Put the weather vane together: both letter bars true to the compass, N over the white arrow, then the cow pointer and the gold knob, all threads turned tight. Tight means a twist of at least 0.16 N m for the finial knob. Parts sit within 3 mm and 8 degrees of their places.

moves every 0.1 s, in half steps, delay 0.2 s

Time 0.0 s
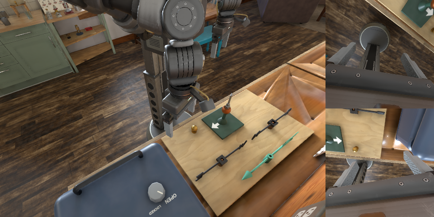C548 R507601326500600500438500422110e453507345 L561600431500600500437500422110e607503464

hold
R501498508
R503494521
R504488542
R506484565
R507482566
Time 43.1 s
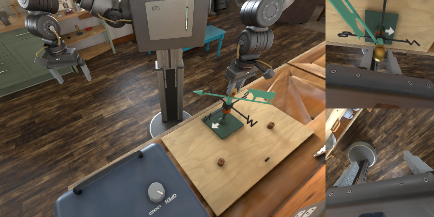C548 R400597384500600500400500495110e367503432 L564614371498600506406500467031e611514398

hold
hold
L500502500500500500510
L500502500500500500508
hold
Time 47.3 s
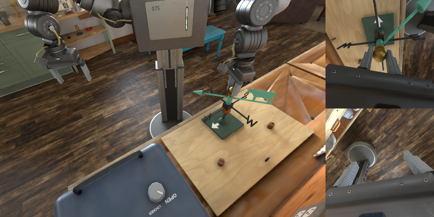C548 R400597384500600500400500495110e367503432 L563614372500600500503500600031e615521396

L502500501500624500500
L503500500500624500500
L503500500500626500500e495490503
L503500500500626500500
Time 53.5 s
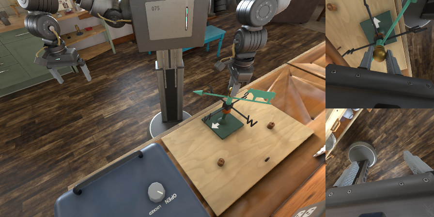C548 R400597384500600500400500495110e367503432 L563614372500600500525500597030e615521396

L503500500501624498500e496490502
L503500500500626500500
L503498500500624500500
L501498498500624500500e493488502
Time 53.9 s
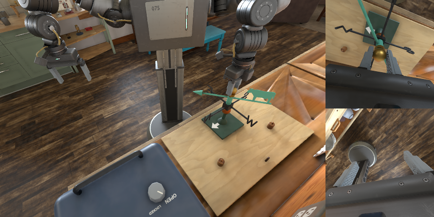C548 R400597384500600500400500495110e367503432 L564614372500600500591500541030e614519396

L501498498498624499500
L501498498498624499500
L500498497500626500500e495490503
L500498497500626500500
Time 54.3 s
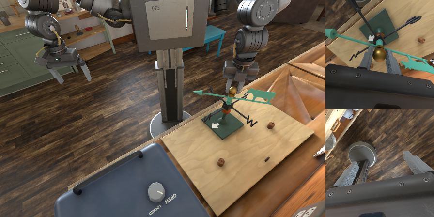C548 R400597384500600500400500495110e367503431 L564614372500600500589500455030e614518397

L500498497500624500500
L498498496500624500500e493488502
L498498496500624500500
L497498497500626500500
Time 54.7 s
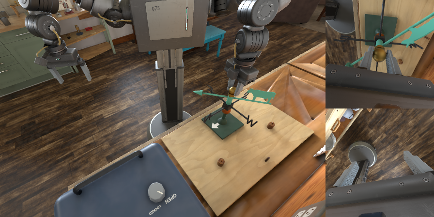C548 R400597384500600500400500495110e367503432 L565614372500600500520500402030e612516397

L497498497500626500500e493488502
L496498499500626500500
L496498499500624500500
L497498500500598500500e493490502
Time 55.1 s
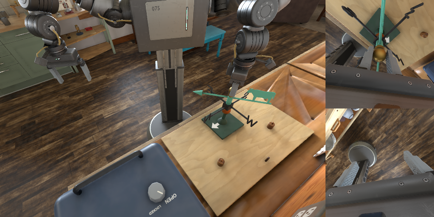C548 R400597384500600500400500495110e367503432 L564614371500600500436500423030e611514397

L497498500500550500500
hold
hold
hold
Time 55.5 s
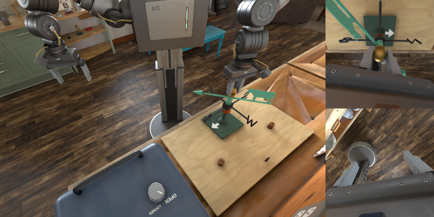C548 R400597384500600500400500495110e367503432 L564614371500600500405500469030e610513398

L499498502500500500510
L499498502500500500509
hold
hold
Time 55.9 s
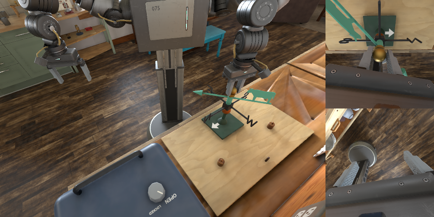C548 R400597384500600500400500495110e367503432 L564614371500600500405500469040e610512398

L502502501500472500500
L503502500500426500500
L503500500500390500500e508508499
L502500501500376500500
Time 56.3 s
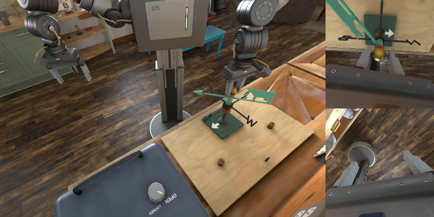C548 R400597384500600500400500495110e367503432 L564614371500600500415500448039e610513397

L500498503499376502500e507506501
L500500503500376500500
L500500503500376500500
L500500503500374500500e506508500
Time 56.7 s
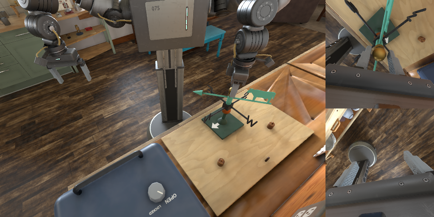C548 R400597384500600500400500495110e367503432 L564614371500600500487500401039e612515397

L500500503500374500500
L500500503500376500500
L499500502500378500500e501504498
L499500502500376500500
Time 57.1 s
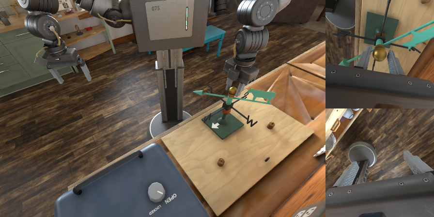C548 R400597384500600500400500495110e367503432 L564614372500600500569500428039e613517397

L497500500500374500500
L497500500500374500500
L498500499500376500500e500506497
L498500499500378500500
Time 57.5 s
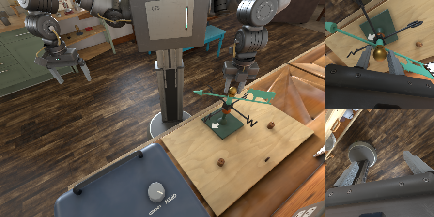C548 R400597384500600500400500495110e367503432 L564614372500600500600500510039e614519396

L498500499500376500500
L498500499500374500500
L500500500501376498500e500504497
L500498500501376498500
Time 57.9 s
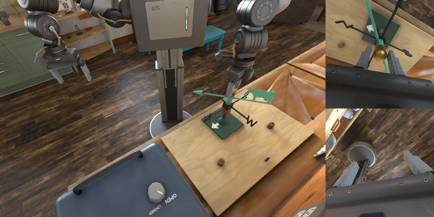C548 R400597384500600500400500495110e367503432 L563614372500600500555500584039e615521396

L498500499500376500500
L500500497500374500500e504508498
L501500498500404500493
L501500498500450500500
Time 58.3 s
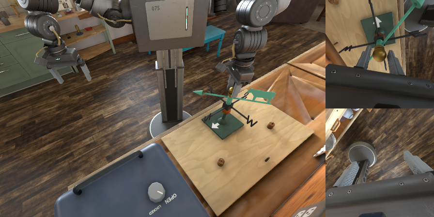C548 R400597384500600500400500495110e367503432 L563614371500600500469500595039e615522395

L500500500
L500500500500498500493
L500500500500500500493
hold
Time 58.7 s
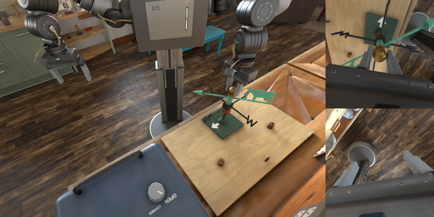C548 R400597384500600500400500495110e367503432 L563614371500600500449500586031e615523395

hold
L500500500500500500493
L502500501500528500504
L500500503500574500500
L500500503500610500500e497490503
L500500503500622500500
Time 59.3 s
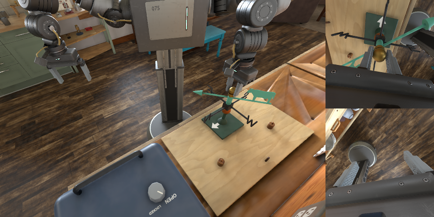C548 R400597384500600500400500495110e367503432 L563614371500600500462500592030e615523395

L502500501500626500500e495488503
L502500501500624500500
L502500501500624500500
L503500500500626500500e497490503
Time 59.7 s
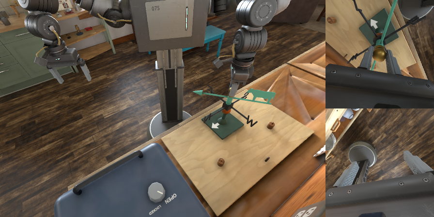C548 R400597384500600500400500495110e367503432 L563614372500600500546500589030e614521396

L503500500500624500500
L501500498500624500500
L501500498500624500500e495488503
L503500497500626500500
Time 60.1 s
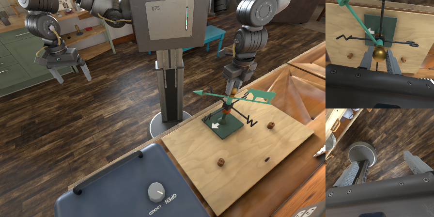C548 R400597384500600500400500495110e367503432 L564614372500600500598500520030e614519396

L501500496500624500500
L500500497500626500500e497490503
L500500497499626502500
L500500497500624500500
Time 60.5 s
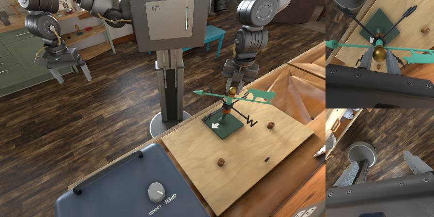C548 R400597384500600500400500495110e367503432 L564614372500600500577500436030e613517397

L498500496500624500500e492488501
L497500497500624500500
L497500497500624500500
L497500497500626500500
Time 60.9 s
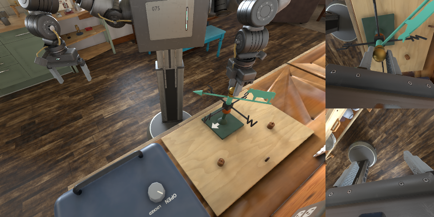C548 R400597384500600500400500495110e367503432 L565614372500600500498500400030e612515397

L496500499500626500500e493488502
L496500499500626500500
L497500500500600500500
L497500500502550501500
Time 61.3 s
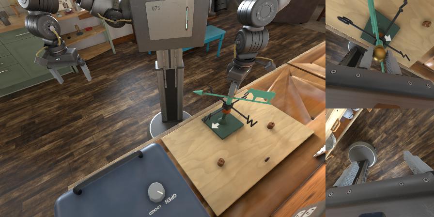C548 R400597384500600500400500495110e367503432 L564614371500600499420500439030e611513398

hold
hold
L499500502500500500500
L499500502500500500510
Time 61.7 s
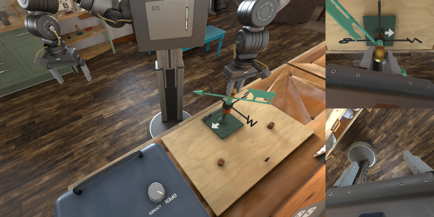C548 R400597384500600500400500495110e367503432 L564614371500600500405500469030e610513397

L499500502500500500509
hold
hold
L500498500500492500500
L502500501500450500500
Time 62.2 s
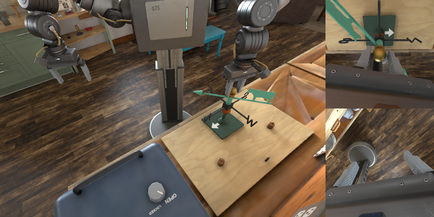C548 R400597384500600500400500495110e367503432 L564614371500600500405500469039e610513397

L503500500500406500500e503504500
L504500501500384500500
L502498501500378500500
L500500503500380500500e506506500
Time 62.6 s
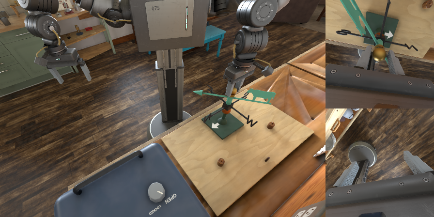C548 R400597384500600500400500495110e367503432 L564614371500600500427500431039e611514397

L500500503500380500500
L500500503500378500500
L500500503500378500500e504508498
L499500502500378500500
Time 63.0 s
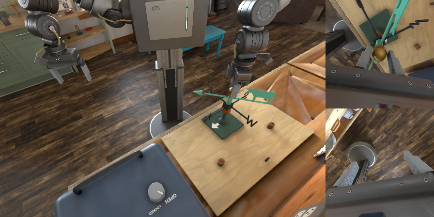C548 R400597384500600500400500495110e367503432 L564614372500600500506500400039e613516397

L499500502500378500500
L499500502500378500500e504508498
L499500502500380500500
L499500502500380500500
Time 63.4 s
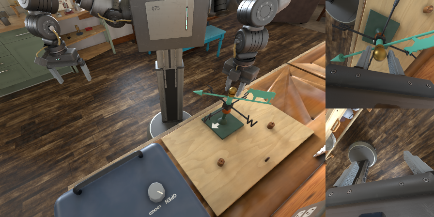C548 R400597384500600500400500495110e367503432 L564614372500600500581500441039e614518397

L499500502500378500500e500506497
L497500500500380500500
L497500500500378500500
L498500499500378500500
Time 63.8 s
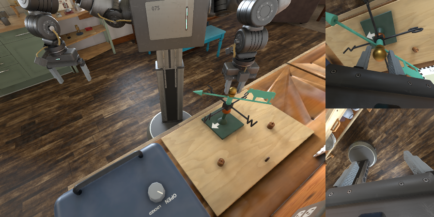C548 R400597384500600500400500495110e367503432 L564614372500600500597500524039e614519396

L500500497501380498500e500504497
L500500497500378500500
L498500499500380500500
L500500500500378500500e501506498
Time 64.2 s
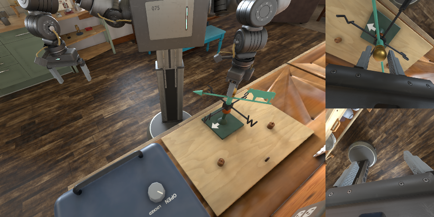C548 R400597384500600500400500495110e367503432 L563614372500600500544500590039e615521396

L501500498500386500493
L500500500500428500500
L500500500500472500500
L500500500500494500493
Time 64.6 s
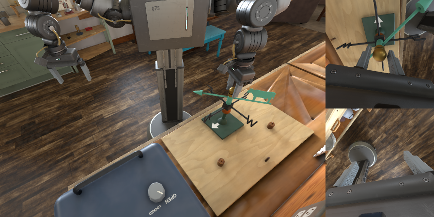C548 R400597384500600500400500495110e367503432 L563614371500600500465500594038e615523395

hold
hold
L500500500500510500500
L500500500500550500493
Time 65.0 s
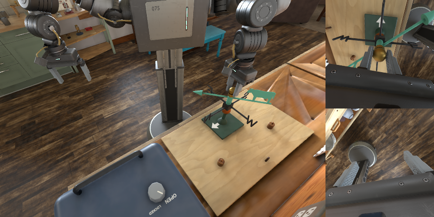C548 R400597384500600500400500495110e367503432 L563614371500600500459500591031e615523395

L500500503500596500504e497490503
L500500503500620500500
L500500503500624500500
L502500501500626500500e497490503
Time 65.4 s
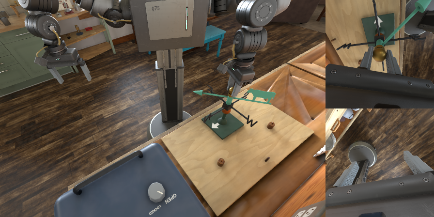C548 R400597384500600500400500495110e367503432 L563614372500600500503500600030e615521396

L502500501500624500500
L502500501500624500500
L503500500500624500500e495490503
L503500500500626500500
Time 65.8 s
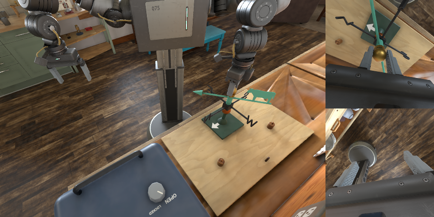C548 R400597384500600500400500495110e367503432 L563615372500600500580500560030e615520396

L501500498500624500500
L501500498500626500500e493488502
L501500498500624500500
L500500497500626500500
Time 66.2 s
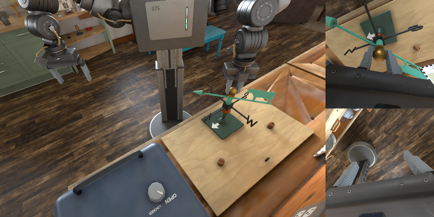C548 R400597384500600500400500495110e367503432 L564615372500600500597500475030e614518397

L500500497500624500500
L500500497500624500500e493490502
L500500497500624500500
L498500496500626500500
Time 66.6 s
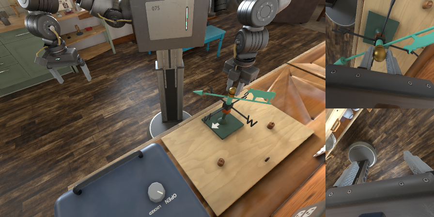C548 R400597384500600500400500495110e367503432 L564615372500600500541500409030e613516397

L497500497500624500500e494490500
L497500497500624500500
L497500497500622500500
L496500499500612500500e495490503
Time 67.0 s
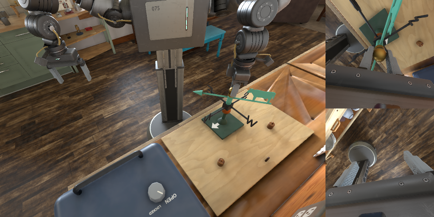C548 R400597384500600500400500495110e367503432 L564615371500600500454500411030e611514397

L497500500500596500500
L498498499500560500504
hold
hold
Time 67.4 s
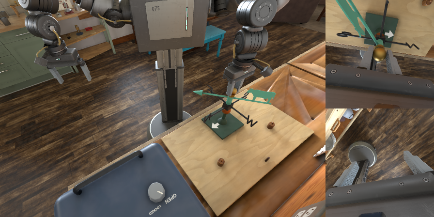C548 R400597384500600500400500495110e367503432 L564615371500600500407500464031e610513398

hold
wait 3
L498500499499502502514
hold
hold
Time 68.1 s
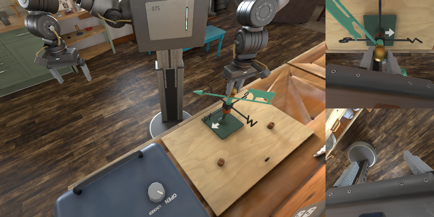C548 R400597384500600500400500495110e367503432 L564615371500600500405500468031e610513398

hold
hold
hold
L502492501500496500500
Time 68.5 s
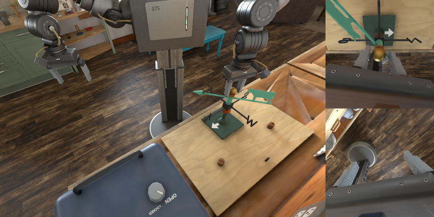C548 R400597384500600500400500495110e367503432 L564615371500600500405500469045e610513398

L502478501500490500500
L500454500500478500540
L500430500500464500540e500456528
L500412500500452500540e497446537
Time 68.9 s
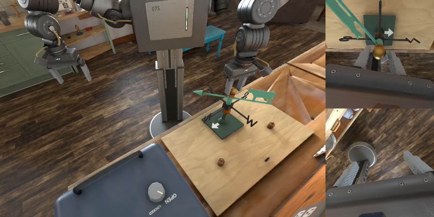C548 R400597384500600500400500495110e367503432 L564610371500600500408500462045e611511400

L500402500500446500540
L502416501501452498540
L500440500500466500530
L500468500500480500500
